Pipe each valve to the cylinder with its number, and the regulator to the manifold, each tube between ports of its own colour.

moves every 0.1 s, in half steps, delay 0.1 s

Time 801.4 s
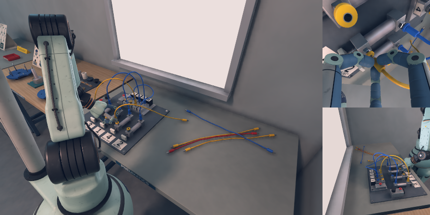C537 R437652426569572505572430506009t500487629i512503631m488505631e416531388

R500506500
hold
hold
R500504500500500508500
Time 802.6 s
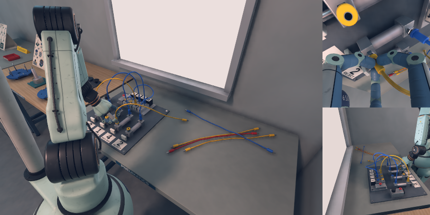C537 R437654426550586504586450507008t500489627i511503631m487506631e425525384

Ri488496492
hold
hold
Ri493498496m507497496
Ri499500500m501500500
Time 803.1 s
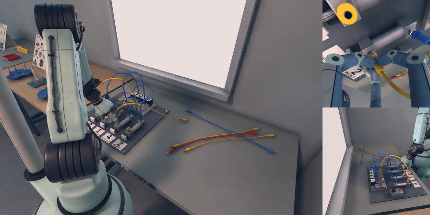C537 R437654426546589504589454507009t500489628i511503631m487506631e427524383

Rt500498500i502501500m498501500
R499506501t500496500i503502500m497502500
Rm498501500
Ri502501500
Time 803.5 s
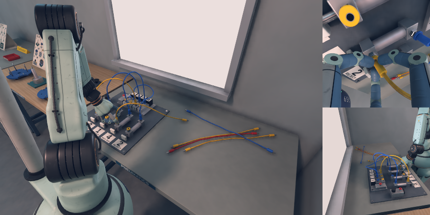C537 R436655426545589503589454507014t500486628i513505631m484508631e426524384

hold
hold
R504488498501500501500
R511464497503502506500
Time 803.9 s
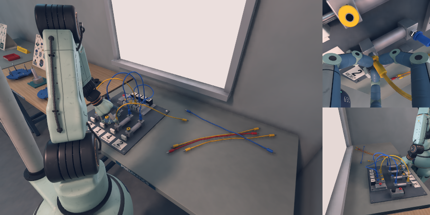C537 R436655426545589504589455507016t500485628i515505631m484508632e426524384

R514456494502502510500t500501504i496501501m504500501
R513466495498500511500
R506482500496498510500t500502503i496500501m504499501
Rt500498501i496498501m504498500
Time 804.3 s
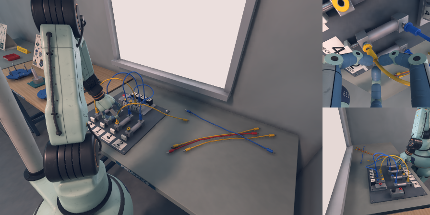C537 R439647425539592504592461506012t500486632i512506632m487508633e431518377

Ri496498500m504497500
Ri495498500m504497500
Ri495497500m504497500
R500502500m505497500
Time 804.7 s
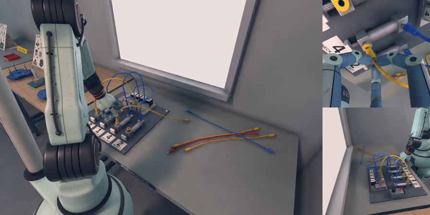C537 R439646426538593503592462507009t500484633i509504633m490505633e432518376

R497504500t500502499i497499498m503499498
R493506499t500506498i493497495m507497495
R493510499t500505500i497500499m502500499
R497512500t500504501i498501500m501501500
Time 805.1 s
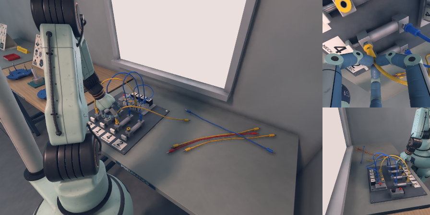C537 R438647425538593503592462507005t500487631i508503633m491504632e432518376

R499514501t500504501
R500518500t500504501
R500520500t500504501i499499499m500499500
R500522500t500499501i498498499m501498500
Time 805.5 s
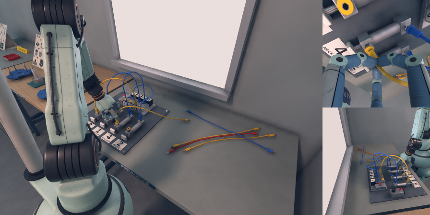C537 R437648426538593503592462507003t500493631i508506633m491508632e431519377

R503524500t500501499i493494495m505494497
R504526498t500499500i494495496m504494497
R504522498t500500501m504495498
R504520498497500500500m503495499
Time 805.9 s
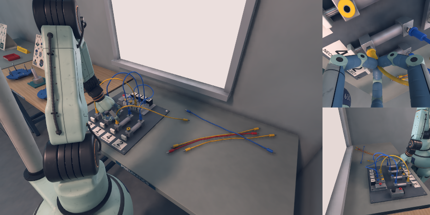C537 R437650426537593504592462507003t500493629i509506631m492508630e431520379

hold
hold
R503506500
R499494501t500496503i498498499m499497500
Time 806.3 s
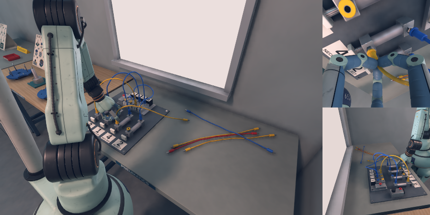C537 R437650426537593503593463507003t500493629i509506631m492508630e431520379

R489486500504496501500t500489503i506503500m493501501
R477480501509492503500t500485503i511506500m490504501
R478466509511492502500i511506501m491505501
R485456519511492502500i507504501
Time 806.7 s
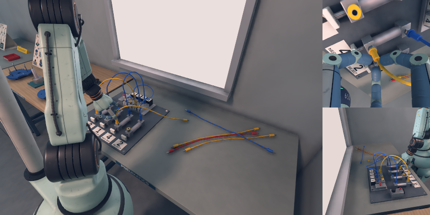C537 R434646426536593508593463509021t500481632i515509632m484509632e431518376

R501456525508482500500t500498500m497502500
R514462529504468496500
R518468531501462493500
R518472528500464492500
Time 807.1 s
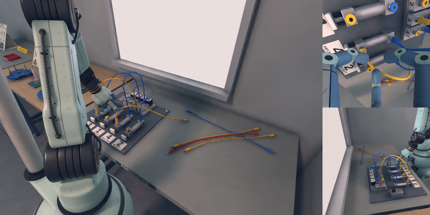C537 R435637432534592519589462523030t500477633i520512633m480512632e433513369

R516472526500464492500
R516472526500464489500
R521472525500464489500
R523474522498464487500
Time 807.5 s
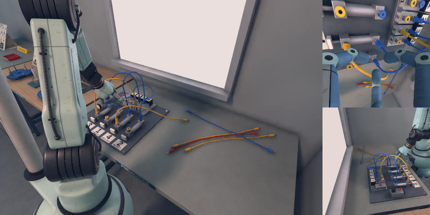C537 R438631439534589529577456547030t500477633i520512633m480512632e435511365

R529474519498464484500
R534476516497466483500
R538480509494468483500
R541484503494468483500
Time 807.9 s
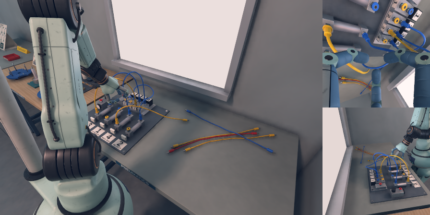C537 R445625443536586536556450566030t500477633i520512633m480512632e438510361

R542490499491468483500
R542494493488468481500
R544498489488470481500
R541500486487470482500
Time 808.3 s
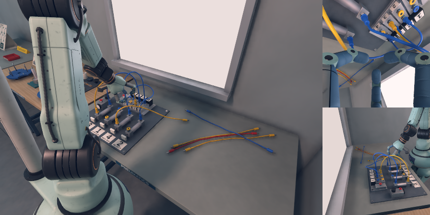C537 R455623442538584538531450581030t500477633i520512633m480512632e441508358

R541502483485470483500
R539504482484472482500
R539506482484472482500
R539508482484470482500
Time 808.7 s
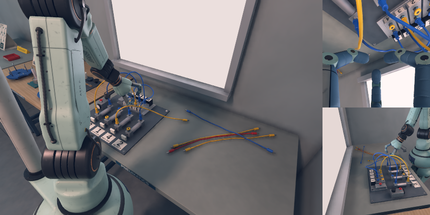C537 R464624438540583538505457590030t500477633i520512633m480512632e443508356

R538508483484472482500
R539510485483472484500
R541512486483472484500
R541514489483472484500
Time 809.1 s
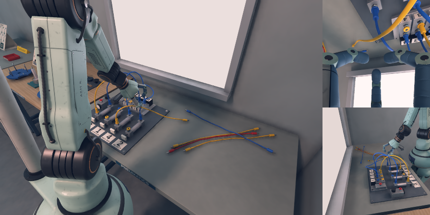C537 R472626435542583536479470593030t500477633i520512633m480512632e445508356

R539514490480470484500
R541516492480470484500
R539516493481472485500
R539518493481472485500
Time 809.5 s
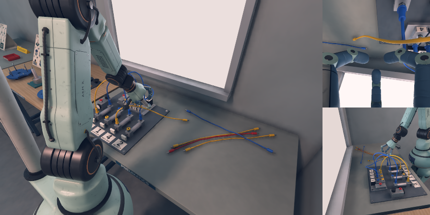C537 R481629433544583534456487589030t500477633i520512633m480512632e447509358

R539518496480472486500
R540520499480470486500
R538522500480470486500
R538522500480470486500
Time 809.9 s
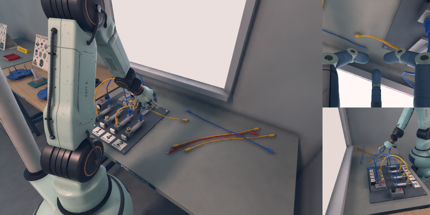C537 R490633432546583532437505577030t500477633i520512633m480512632e451511362

R537522502481470488500
R535522503481470488500
R535522503481470488500
R537524505481470488500
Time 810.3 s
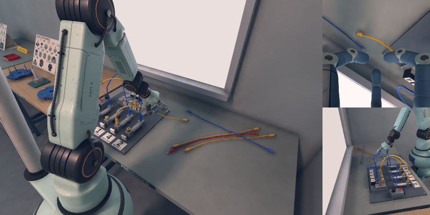C537 R498638432546583530422522559030t500477633i520512633m480512632e455514366

R536524506480468489500
R534524507480468489500
R534524507483470489500
R533524506483470489500
